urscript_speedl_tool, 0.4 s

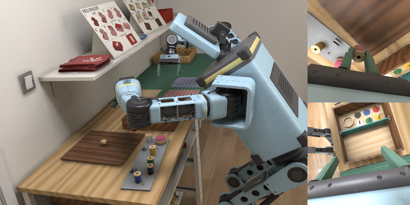R 27 536 1759, -20 83 -52, -93 0 36, 110. L -168 642 1342, 0 100 0, -27 0 96, 29. Base. Camera 749, -4 37 93, 99 11 0

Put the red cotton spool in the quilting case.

speedl(in_tool([0.000, 0.000, 0.000, 0.00, 0.00, 0.00]), a=5) # right
rq_move(0) # right
speedl(in_tool([-0.031, 0.216, 0.001, 0.00, 0.00, -0.19]), a=5) # left
rq_move(202) # left
set_base([0.000, 0.000, 0.000])
